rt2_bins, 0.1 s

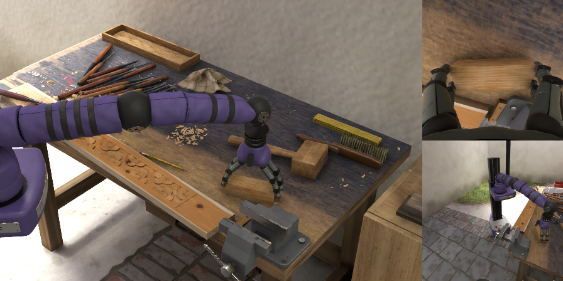R 742 77 35, 0 0 -100, 91 -41 0, 126, tips 18 -80 143, 18 77 144, -18 78 144, -18 -78 144. Camera 482 -1342 1204, 8 81 -58, 100 -9 1

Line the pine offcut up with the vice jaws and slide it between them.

0 129 126 128 128 128 128 8 128 129 129 128 127 129 128 127 129 128 130 129
